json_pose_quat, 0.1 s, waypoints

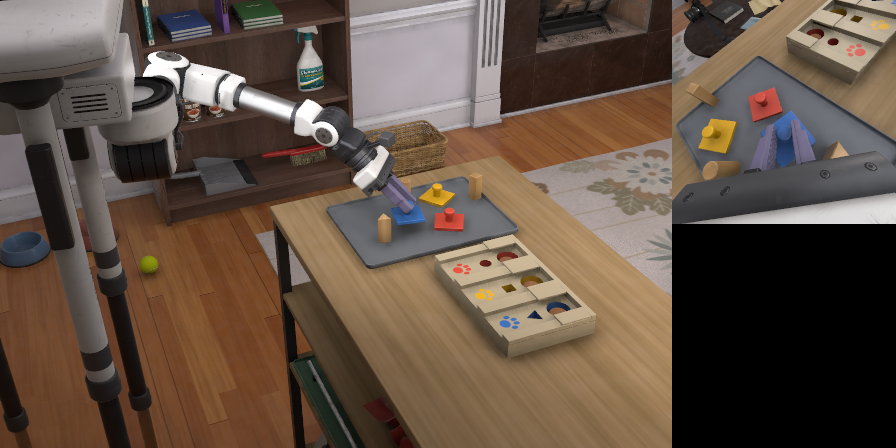R 735 134 66, 64 -31 -71, -44 -90 0, 21. Base. Camera 374 -1357 966, 12 84 -53, 99 -16 -4
{"arm": {"position": [0.735, 0.134, 0.066], "rotation": [0.087, 0.900, -0.208, 0.373], "gripper": 0.021}, "base": [0.000, 0.000, 0.000]}

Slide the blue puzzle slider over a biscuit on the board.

{"arm": {"position": [0.745, 0.100, 0.089], "rotation": [0.089, 0.899, -0.216, 0.371], "gripper": 0.019}}
